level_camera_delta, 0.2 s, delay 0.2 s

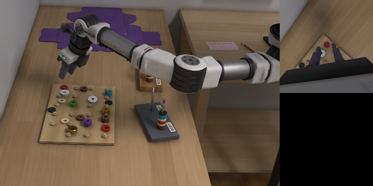R -202 792 1393, -34 91 25, 58 -1 82, 35. Base. Camera 866, 3 52 85, 100 -6 0

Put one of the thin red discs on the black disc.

R489508507500504501500 B500500500
